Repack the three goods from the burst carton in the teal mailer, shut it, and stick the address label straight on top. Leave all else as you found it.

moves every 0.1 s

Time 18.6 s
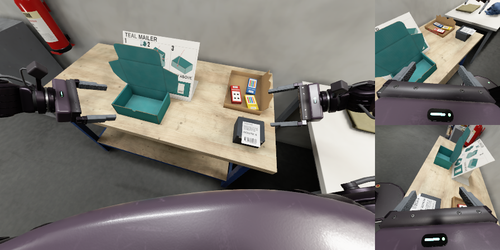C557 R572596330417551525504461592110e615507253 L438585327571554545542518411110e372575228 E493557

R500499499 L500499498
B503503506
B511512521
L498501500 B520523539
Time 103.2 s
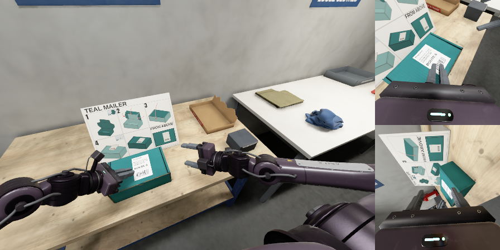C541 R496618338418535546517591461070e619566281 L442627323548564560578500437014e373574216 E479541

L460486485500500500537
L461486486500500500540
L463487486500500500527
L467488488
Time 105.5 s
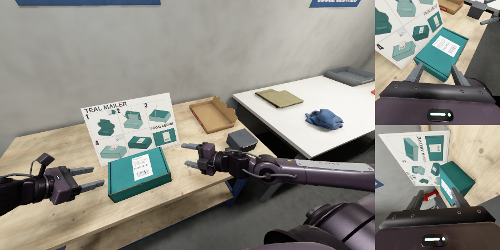C541 R496618338418535546517591461070e619566281 L418619315548564560578500437070e372563200 E479541

done
